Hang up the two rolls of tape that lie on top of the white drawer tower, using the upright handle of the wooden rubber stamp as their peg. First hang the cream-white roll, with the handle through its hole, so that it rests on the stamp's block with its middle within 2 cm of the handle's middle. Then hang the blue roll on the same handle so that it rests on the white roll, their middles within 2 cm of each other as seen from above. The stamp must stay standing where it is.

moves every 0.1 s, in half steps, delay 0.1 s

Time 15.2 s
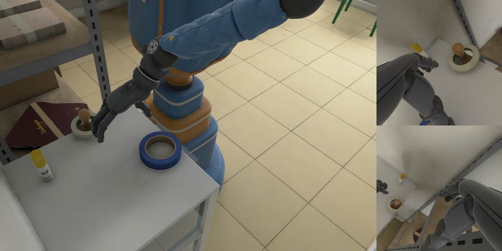C546 R443563439500600500425500434096t517487622i529606624m506607625r482607621e414505518 L467642388499600499588502547096t517524616i530384619m506382618r481383615e547548380

L589510476501506498500e604520536
L574516481
L553520487e541510521
L530520492e522516510
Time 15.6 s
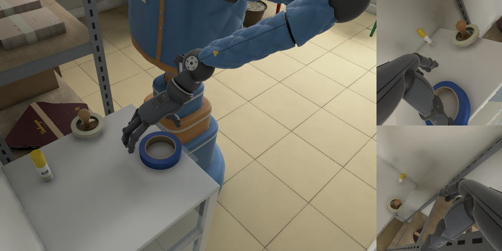C546 R443563439500600500425500434096t517487622i529606624m506607625r482607621e413506519 L485645382499600500590501544096t517524616i530384619m506382618r481383615e570553388

L514514496e510512501
L506504500501500498500e498504499
hold
hold
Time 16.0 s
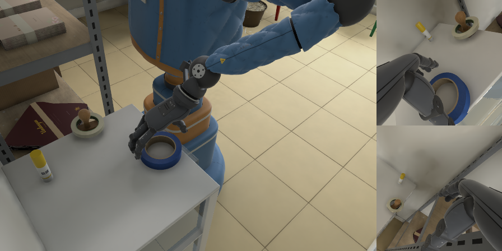C546 R443563439500600500425500434096t517487622i529606624m506607625r482607621e413506519 L487648381500600500590500544096t517524616i530384619m506382618r481383615e573555389

hold
Li500497497
L501500503i500497497
L501510503i500497497
L501518503i500496497
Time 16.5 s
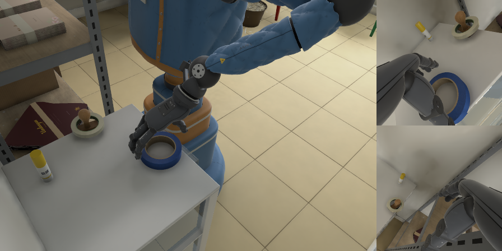C546 R443563439500600500425500434096t517487622i529606624m506607625r482607621e413506519 L487648381500600500590500544096t517524616i530384619m506382618r481383615e573555389

L501526503498500499500i500496497
L501528503t500496501i500503501m500505503r500504503
L503522503
L501512503t500498501m500501501
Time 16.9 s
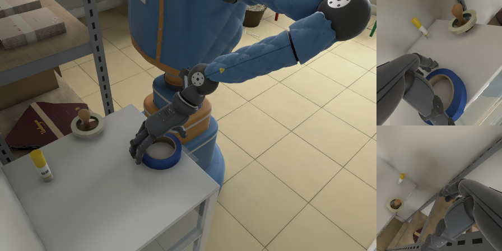C546 R443563439500600500425500434096t517487622i529606624m506607625r482607621e413506519 L487654381500600500590500544096t517524617i530385620m506383619r481383615e575564389

Lt500498501i500502500m500501501
Li500501499
Lt500500499m500502501r500503501
Lt500498501i500502501r501506503
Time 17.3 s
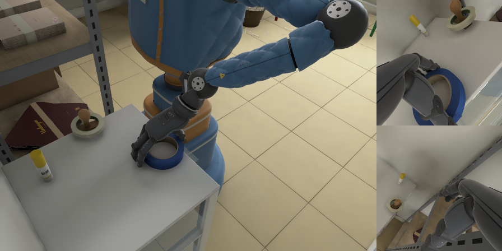C546 R443563439500600500425500434096t517487622i529606624m506607625r482607621e413506519 L487656381500600499590500544096t517521618i529393623m506386621r481386618e576567389

Lt500491503i500505501m500503500r501509503
Lt500485505i500508503m500504501
Lt500483505i500509503m500505501
L501498503t500487504m500503501
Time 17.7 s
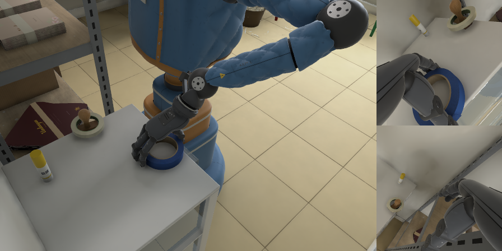C546 R443563439500600500425500434096t517487622i529606624m506607625r482607621e413506519 L487656381500600500590500544096t517516619i529396624m506389621r482395621e576567389

Lt500487504i499513504m500504502r500502500
Li499514504m500502501
Lm500502501
L503500503
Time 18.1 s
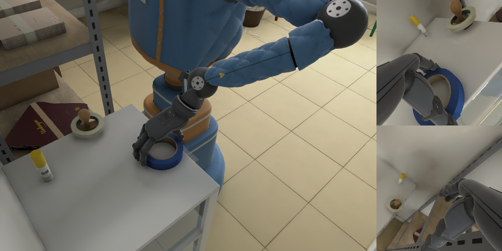C546 R443563439500600500425500434096t517487622i529606624m506607625r482607621e413506519 L487656381500600500590500544096t516515620i529394624m506392623r482397621e576567389

hold
L501496503500500500500t501486503i499511503
hold
Li499513504r500504501
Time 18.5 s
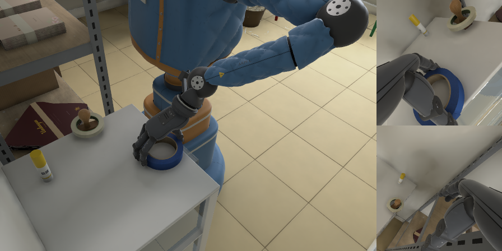C546 R443563439500600500425500434096t517487622i529606624m506607625r482607621e413506518 L487656381501600500590499544096t516514621i529394623m506391623r482396621e575566389

Lt501489502i499515504m500504500r500505501
L501496503500500500500
hold
Lt500490502i499513504m500505501r500505501
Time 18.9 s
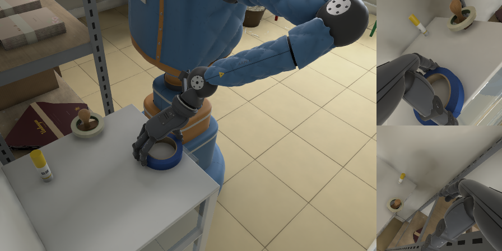C546 R443563439500600500425500434096t517487622i529606624m506607625r482607621e413506519 L487655381501600500590499544096t517513621i529393623m506391622r482396621e575565389

hold
Li499515504
L501498503t499494501i499509503m500502501r500503501
L501502503499500504500t500499500i500501500m500500499r500501500
L503502503t500501500i500499499m500499499r500499500
L507502505t500501500i500498499m500498499r500498500
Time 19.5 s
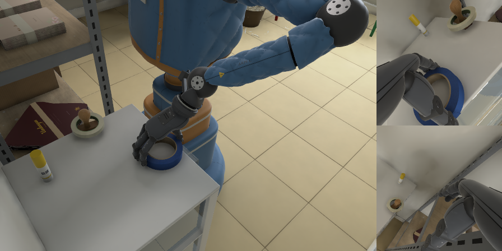C546 R443563439500600500425500434096t517487622i529606624m506607625r482607621e413506519 L487656381501600500590499544096t518514621i529392623m506391622r482396621e575566389

Lt500501500i500497499m500497499r500497500
L502498505t500501500i500497498m500497498r500497500
Lt500505498i501495497m500494496r499493497
Lt500505497i501495496m500495497r499495498
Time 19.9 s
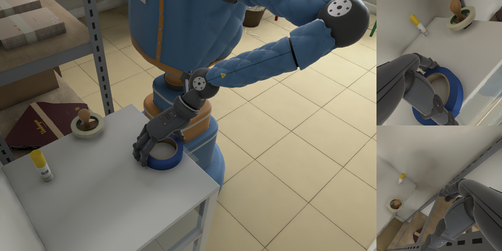C546 R443563439500600500425500434096t517487622i529606624m506607625r482607621e413506519 L488656382500600500590500544096t517517620i530389621m506387621r482393620e576566389

Lt499496502i500503502m500502503r500499500
Lm500503503r500502501
Lt500495502m500504503
Lt500496501i500504501m500501500r500503501
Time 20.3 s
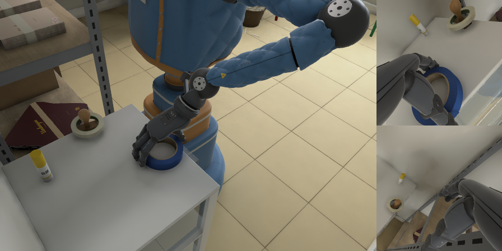C546 R443563439500600500425500434096t517487622i529606624m506607625r482607621e413506519 L488656382500600500590500544096t517517620i530388621m506386621r482389619e576566389

Lt500491503i500506502m500502500r500504502
Lt500491503
Lt500491503i500504502
hold
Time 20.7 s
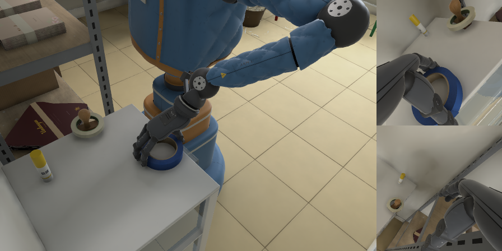C546 R443563439500600500425500434096t517487622i529606624m506607625r482607621e413506519 L488656382500600500590500544096t517514621i529391622m506388621r482393621e576566389

Li500506502
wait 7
Lt500495501i500503501
Lt500499500i500501500r500501500
Lt500501500i500499500m500499500r500499500
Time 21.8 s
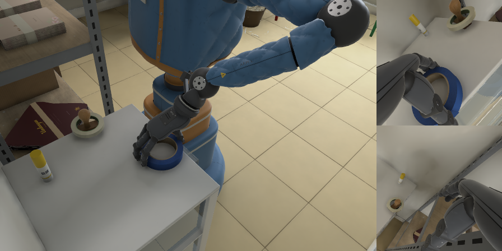C546 R443563439500600500425500434096t517487622i529606624m506607625r482607621e413506519 L488656382500600500590500544096t517513622i529392622m506388621r482393621e576566389

Lt500502499i500498499m500498499r500498499
L501496503t500503499i500498499m500497498r500497498
Lt500503498i500498498m500496497r500497498
Li500497498r500496498
Lt500504497i500497498m500499500r499495497
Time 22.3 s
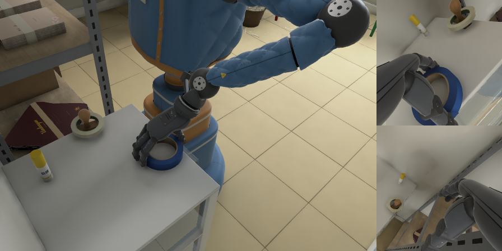C546 R443563439500600500425500434096t517487622i529606624m506607625r482607621e413506519 L488656382500600500590500544096t516517620i530389621m506385619r482391619e576566389

Lm500502502
Lm500502502
Lt501498501i500502501m500503502r500502501
Lt501498501i500501501m500500499
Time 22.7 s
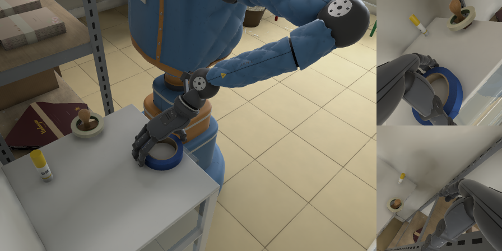C546 R443563439500600500425500434096t517487622i529606624m506607625r482607621e413506519 L488656382500600500590500544096t516520617i530387619m506386620r481386617e576566389

L499496502t501500500m500501500r500500501
Lt500497502i500504503m500504503r500503502
Lm500503503
Lm500504503
Lt500497501i500505502m500501500r501506502
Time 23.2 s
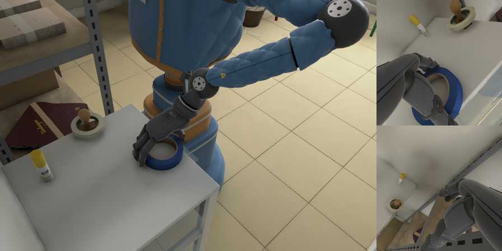C546 R443563439500600500425500434096t517487622i529606624m506607625r482607621e413506519 L488656382500600500590500544096t517517619i530389622m506388622r482389619e576567389

Lt500492502i499508503m500502500
Lt500487503i499510503m500503500
Lt500486503i499510503m500503500
Lt500486503i499511503m500505501r500503500
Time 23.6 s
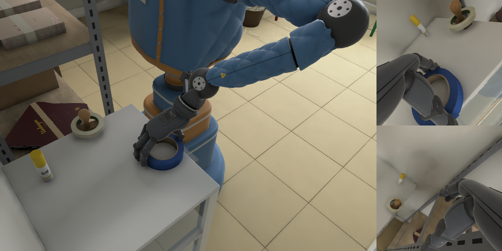C546 R443563439500600500425500434096t517487622i529606624m506607625r482607621e413506519 L488656382500600500590500544096t517513621i529393623m506391623r482395621e576567389

hold
Lr500503501
Lr500504501
hold
L501492503
L501480503
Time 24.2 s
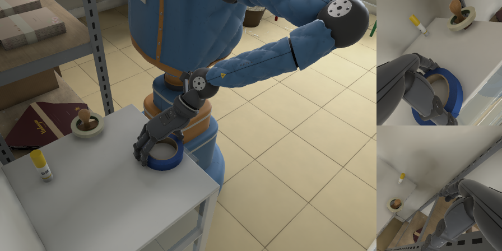C546 R443563439500600500425500434096t517487622i529606624m506607625r482607621e413506519 L488656382500600500590500544096t517512621i529395623m506391623r482396621e576566389

L498460506
L491436507500498500500
L477422511500496500500
L456422516500496500500e464444494
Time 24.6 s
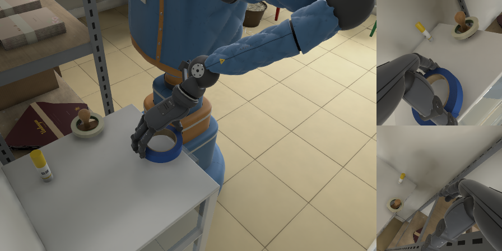C546 R443563439500600500425500434096t517487622i529606624m506607625r482607621e413506519 L486646382499600500589500545096t517512621i529395623m506391623r482396621e574557389

L437430522500496500500i500508503m500505501r500503501e440448483
L422450528500494500500e412452473
L412468533500494500500
L406480533500494500500
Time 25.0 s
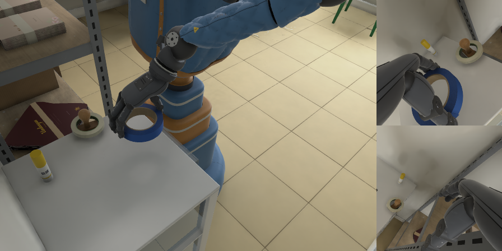C546 R443563439500600500425500434096t517487622i529606624m506607625r482607621e413506519 L472634387500600500587500549096t517512621i529393623m506391623r482396621e561545386

L403488534
L401494535499496502500
L403496534499496502500
L415496532499496502500
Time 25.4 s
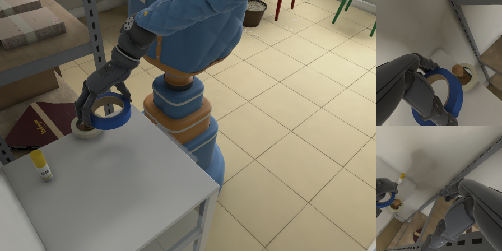C546 R443563439500600500425500434096t517487622i529606624m506607625r482607621e414506519 L450632395501600500585499552096t517512621i529393623m506391623r482396621e534539382

L430498524e424508505
L451500519e451514502
L471500511e473518497
hold
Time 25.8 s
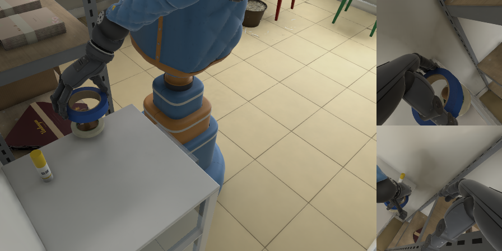C546 R442563439500600500425500434096t517487622i529606624m506607625r482607621e414506519 L436633399500600500585500553096t517512621i529393623m506391623r482396621e516540384

L499496504
hold
hold
L497510503
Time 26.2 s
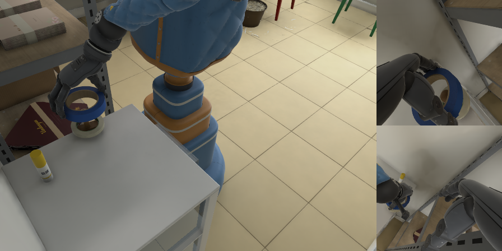C546 R443563439500600500425500434096t517487622i529606624m506607625r482607621e414506519 L435633400500600500585500553096t517512621i529393623m506391623r482396621e515541383

L494526506
L494544506
L497552503
L499544502
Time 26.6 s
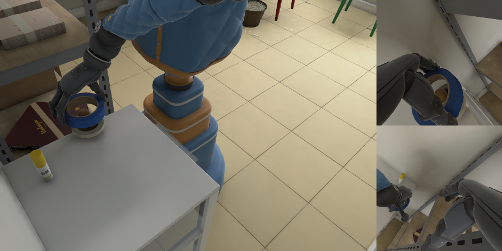C546 R442563439500600500425500434096t517487622i529606624m506607625r482607621e414506518 L434641400500600500585500553096t517512621i529393623m506391623r482396621e512545382

L501530503
L501520504
L501514504
hold
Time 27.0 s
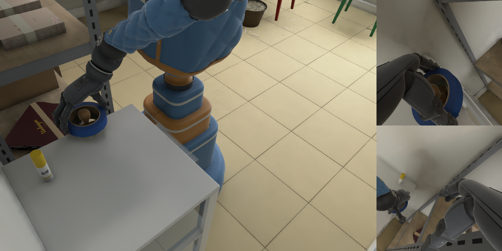C546 R443563439500600500425500434096t517487622i529606624m506607625r482607621e414506518 L434648400500600500585500553096t517512621i529393623m506391623r482396621e509552381

hold
hold
L501498503t500491502i500508502m500504501r500502501
Lt500497501i500503501m500501500r500501500
Lt500501500i500499500m500499500r500499500
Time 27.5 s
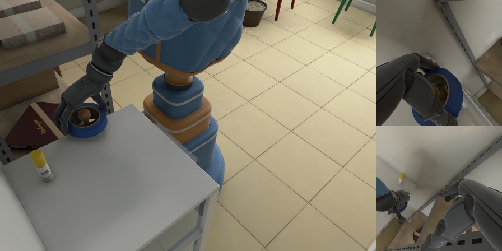C546 R443563439500600500425500434096t517487622i529606624m506607625r482607621e414506518 L434649400500600500585500553096t517512621i529394623m506391623r482396621e509553381

Lt500501499i500497499m500499499r500499500
Lt500502499i500498499m500498499r500498500
Lt500502499i500498499m500497498r500497499
Lt500506498i501491495m500494497r499493497
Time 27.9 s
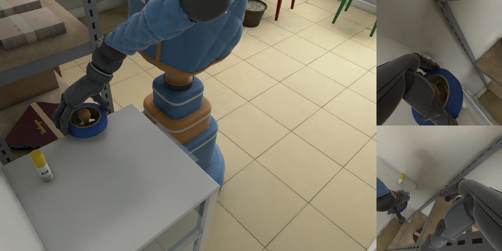C546 R443563439500600500425500434096t517487622i529606624m506607625r482607621e414506518 L434649400500600500585500553096t517515620i529391622m506389622r482394621e509553381

Lt500507497i501488493r499490495
Lt500507497i501488493
Lt500502498i501494495
Li500497498
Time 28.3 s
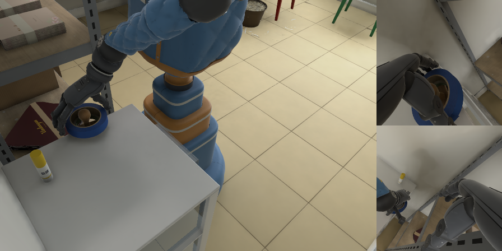C546 R443563439500600500425500434096t517487622i529606624m506607625r482607621e414506518 L434648400500600500585500553096t517523617i530383618m506384619r481384616e509553381

Li500501499r500500499
L501494503t500501500i500503501
L501484503
L501472503
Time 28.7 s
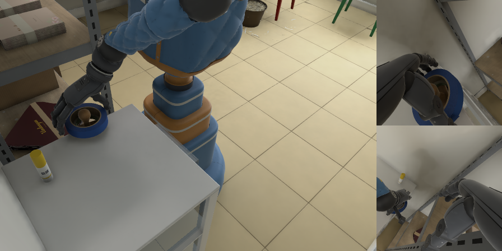C546 R442563439500600500425500434096t517487622i529606624m506607625r482607621e414506518 L434648400500600500585500553096t517522617i530383617m506384619r481384615e509552381

L499452502
L502436501
L508420496
L516412491e550456507
